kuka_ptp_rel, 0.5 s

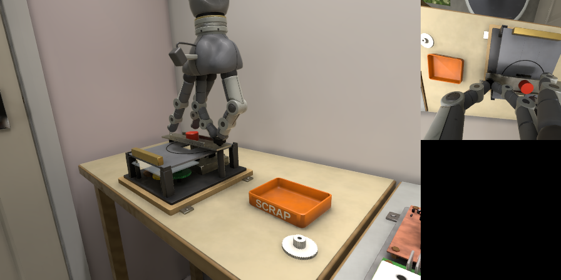R joints 22 16 11 106 -22 69 -110, 548 -110 925, 0 0 -100, 14 99 0, 2, tips 0 -14 176, 30 108 170, 0 12 178, -30 97 175. Torso joints 625. Camera 138 -383 1028, 79 56 -25, 57 -82 -7

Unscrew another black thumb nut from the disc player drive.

PTP_REL {A1 6.49, A2 0.22, A3 7.33, A4 0.33, A5 -2.21, A6 0.10, A7 -51.12}
GRIP(0.0)
